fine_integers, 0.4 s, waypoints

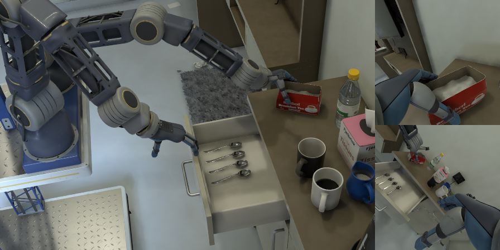R 547 -351 404, 0 0 -100, 100 0 0, 81, tips 13 -10 103, 18 89 104, 3 90 105, -11 90 102. L 960 -19 215, 54 -27 -80, -46 -89 0, 81, tips 13 10 103, 18 -89 104, 3 -89 105, -11 -90 102. Camera 529 -1216 1368, 5 70 -71, 98 -16 -9
54674,-35053,40430,-22207,-22201,16,8060,1251,-1033,10330,1776,8897,10428,329,8961,10529,-1056,8988,10219,96018,-1907,21522,27679,-6727,9256,8060,1261,1031,10331,1775,-8901,10427,337,-8949,10526,-1056,-9013,10209

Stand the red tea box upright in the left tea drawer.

54647,-35045,40437,-22213,-22205,9,8060,1251,-1032,10330,1776,8896,10428,329,8961,10529,-1056,8988,10219,96376,-2136,20499,27657,-6746,9294,8060,1259,1028,10332,1776,-8899,10427,337,-8699,10526,-1056,-8763,10209
